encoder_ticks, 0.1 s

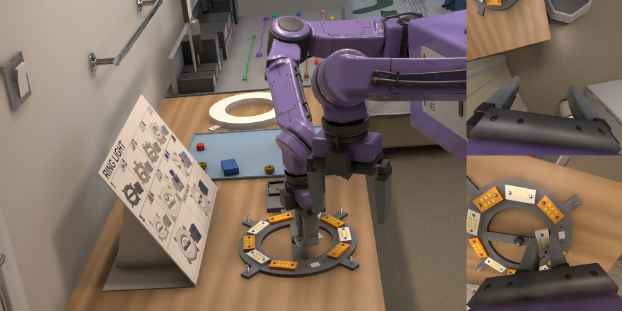R joints 100 14 68 96 -57 -84 99, 445 13 52, 0 0 -100, -6 100 0, 23. L joints 152 57 40 102 84 110 -139, 472 328 281, 0 0 -100, -72 69 0, 94. Torso joints 652. Base. Camera 855 1316 868, -19 -89 -41, -96 26 -12
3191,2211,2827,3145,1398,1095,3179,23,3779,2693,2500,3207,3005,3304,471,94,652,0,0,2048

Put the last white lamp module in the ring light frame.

3172,2130,2834,3069,1404,1100,3202,17,3778,2693,2501,3207,3005,3303,472,94,652,0,0,2048
